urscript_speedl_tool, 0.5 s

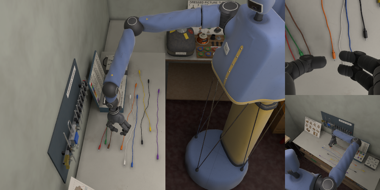R -172 1590 1005, 11 98 -16, 92 -16 -35, 22, tips 0 -23 159, 15 22 160, -15 22 160. Base. Camera 2503, -1 77 64, 100 2 0

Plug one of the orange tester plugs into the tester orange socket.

speedl(in_tool([-0.106, 0.034, 0.073, 0.25, 0.21, -0.37]), a=5)
rq_move(217)
set_thumb([0.000, 0.000, 0.000])
set_index([0.000, 0.000, 0.000])
set_middle([0.000, 0.000, 0.000])
set_base([0.000, 0.000, 0.000])
